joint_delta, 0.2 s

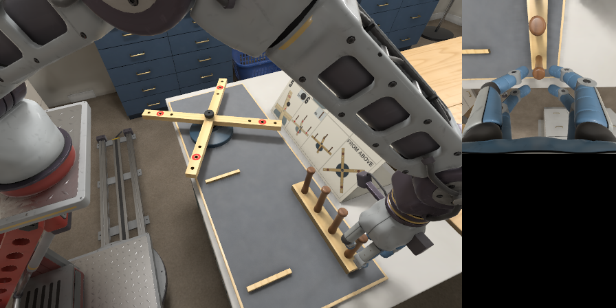R joints 34 60 69 0 52 -34, 740 -390 117, 0 0 -100, 100 1 0, 32, tips 19 -24 147, 18 24 147, -18 24 147, -18 -24 147. Torso joints 591. Base. Camera 448 -479 608, 20 63 -75, 94 -35 -4

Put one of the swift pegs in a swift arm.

R500523497500479500500i500500500m500499500r500501500 B500500500
